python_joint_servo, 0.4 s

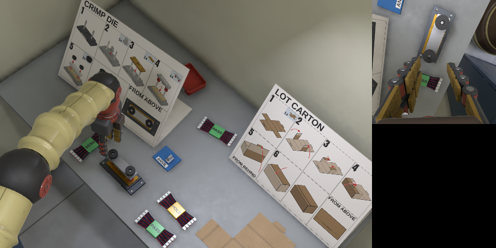R joints 4 -1 76 49 0 56 92, 623 -37 936, 0 0 -100, -99 11 0, 45. Torso joints 243. Base. Camera -167 -394 2489, 51 9 -86, 27 -96 6
arm.servo_j([0.066, -0.010, 1.319, 0.859, 0.005, 0.970, 1.614])
arm.gripper.move(0.045)
torso.move(0.243)
base.move(0.000, 0.000, 0.000)

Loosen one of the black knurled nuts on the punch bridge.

arm.servo_j([0.067, -0.002, 1.320, 0.857, 0.005, 0.963, 1.612])
